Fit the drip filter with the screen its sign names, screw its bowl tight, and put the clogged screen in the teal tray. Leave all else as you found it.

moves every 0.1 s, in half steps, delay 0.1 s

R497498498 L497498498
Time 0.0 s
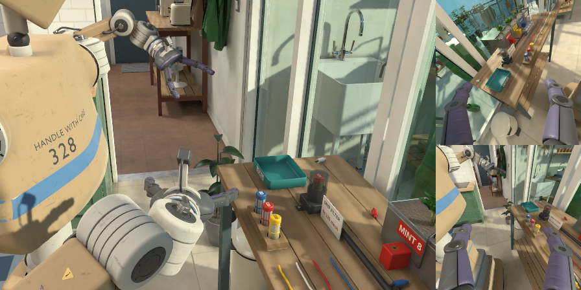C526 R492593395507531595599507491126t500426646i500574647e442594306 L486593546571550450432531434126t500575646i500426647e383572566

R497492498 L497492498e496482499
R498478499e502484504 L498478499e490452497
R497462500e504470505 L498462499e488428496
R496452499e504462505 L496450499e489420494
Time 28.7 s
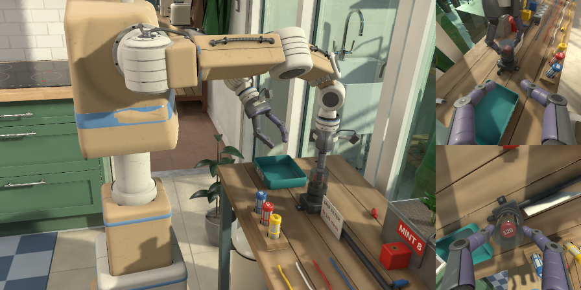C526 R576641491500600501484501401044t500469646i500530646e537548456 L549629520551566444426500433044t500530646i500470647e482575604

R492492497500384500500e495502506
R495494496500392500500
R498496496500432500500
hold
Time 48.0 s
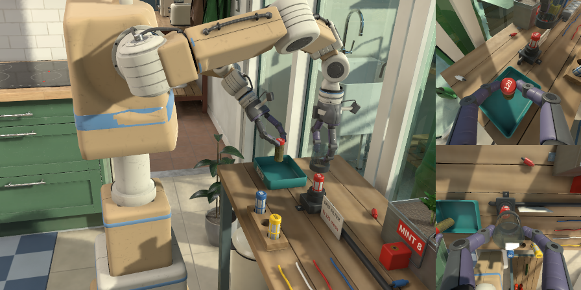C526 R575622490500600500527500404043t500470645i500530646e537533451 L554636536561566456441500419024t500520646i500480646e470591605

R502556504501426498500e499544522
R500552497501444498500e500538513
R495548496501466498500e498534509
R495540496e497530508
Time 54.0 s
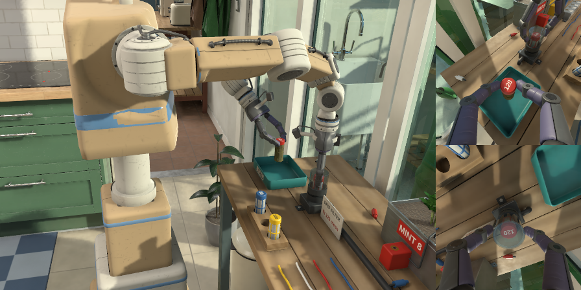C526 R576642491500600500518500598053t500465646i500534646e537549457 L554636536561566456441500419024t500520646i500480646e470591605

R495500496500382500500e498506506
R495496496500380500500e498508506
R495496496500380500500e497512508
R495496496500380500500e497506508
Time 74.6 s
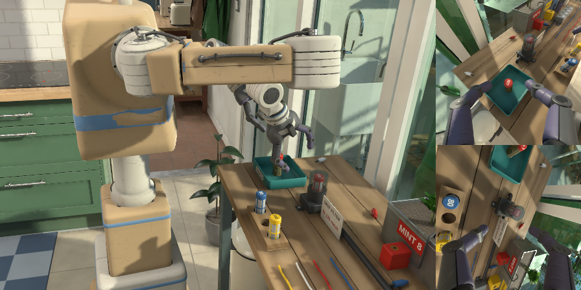C526 R556620479547584528571445544072t500456646i500544646e542542415 L545624542561566456441500419060t500538646i500462647e465586613

R491496496502500497500e500498500 L498498499
R496498499501500498500e500498500
hold
R496498499
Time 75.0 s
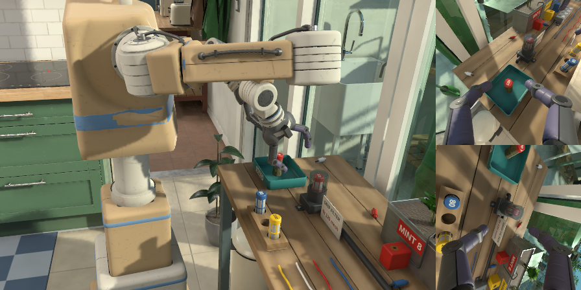C526 R555620479549582530570442543072t500456646i500544646e541540415 L545624542561566456441500419060t500538646i500462647e465585613

hold
hold
hold
hold
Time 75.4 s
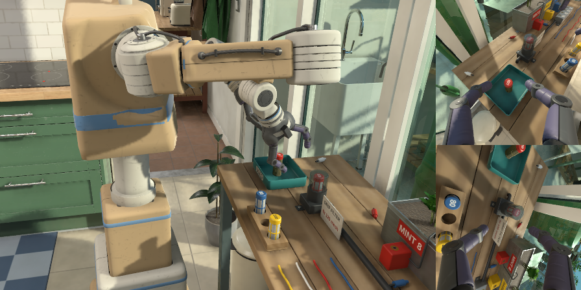C526 R555620479549582530570442543072t500456646i500544646e541540415 L545624542561566456441500419060t500538646i500462647e465585613

hold
hold
hold
hold
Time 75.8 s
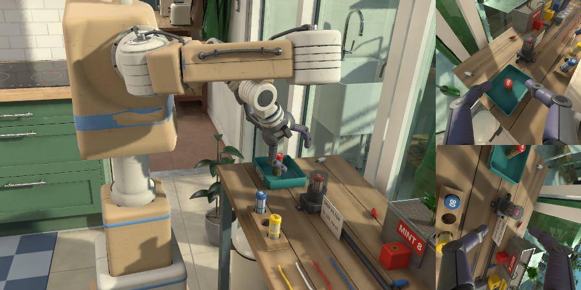C526 R555620479549582530570442543072t500456646i500544646e541540415 L545624542561566456441500419060t500538646i500462647e465585613

done
